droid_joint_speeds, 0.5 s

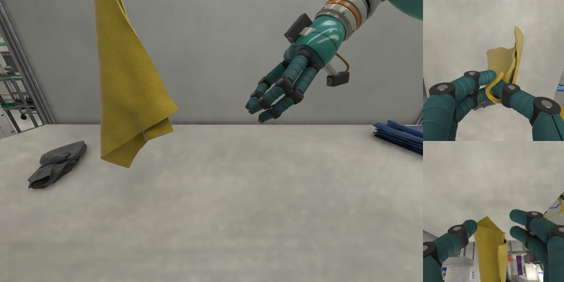R joints 61 48 -28 100 95 -85 -127, 474 -82 1001, -1 64 -77, -100 -2 0, 39, tips 0 -29 145, 12 28 147, -12 28 147. L joints 115 56 -67 88 -76 103 -119, 491 134 1187, 14 0 -99, -99 -1 -14, 0, tips 0 5 142, 12 -5 144, -12 -7 145. Torso joints 474. Base. Head 0 25. Camera 200 0 1059, 91 0 -42, 0 -100 0

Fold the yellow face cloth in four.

[0.00, 0.00, 0.00, 0.00, 0.00, 0.00, 0.00, 0.59, 0.000, -0.018, 0.005, 0.000, 0.018, 0.004, 0.000, 0.018, 0.004, 0.00, 0.00, 0.00, 0.00, 0.00, 0.00, 0.00, 1.00, 0.000, 0.000, 0.000, 0.000, 0.000, 0.000, 0.000, 0.000, 0.000, 0.000, 0.000, 0.000, 0.000, 0.00, 0.00]
